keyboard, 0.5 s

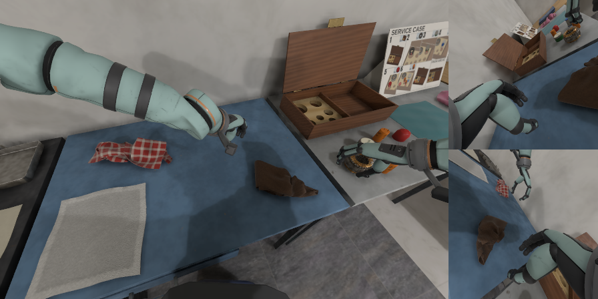R 329 377 249, -13 98 12, -71 -18 68, 40, tips 13 13 104, 18 65 105, 4 65 105. L 30 362 335, 9 99 10, -60 13 -79, 37, tips 12 -15 104, 18 -64 105, 3 -64 105. Base. Head 2 38. Camera 1286, -1 77 64, 100 1 0

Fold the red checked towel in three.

R> x1 L> a66 f16 w2 k2 q20
